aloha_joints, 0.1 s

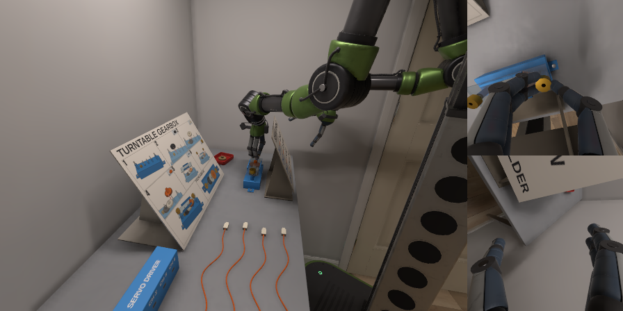R joints -15 -31 119 0 -83 0, 357 -146 172, 68 19 -71, 68 18 71, 126, tips 0 -75 146, 12 74 147, -12 74 147. L joints -17 3 78 39 -68 103, 468 39 84, 1 0 -100, 12 -99 0, 14, tips 0 16 145, 12 -16 146, -12 -15 146. Torso joints 827. Base. Camera -22 749 443, 61 -69 -39, -75 -66 1
[-0.290, 0.060, 1.359, 0.682, -1.187, 1.792, 0.11, 0.000, 0.016, 0.145, 0.012, -0.016, 0.146, -0.012, -0.015, 0.146, -0.262, -0.547, 2.085, 0.004, -1.452, -0.001, 1.00, 0.000, -0.075, 0.146, 0.012, 0.074, 0.147, -0.012, 0.074, 0.147, 0.827, 0.000, 0.000, 0.000]

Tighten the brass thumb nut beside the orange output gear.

[-0.273, 0.166, 1.227, 0.695, -1.522, 1.352, 0.00, 0.000, 0.006, 0.141, 0.012, -0.007, 0.143, -0.012, -0.009, 0.144, -0.262, -0.547, 2.085, 0.004, -1.451, -0.001, 1.00, 0.000, -0.075, 0.146, 0.012, 0.074, 0.147, -0.012, 0.074, 0.147, 0.827, 0.000, 0.000, 0.000]
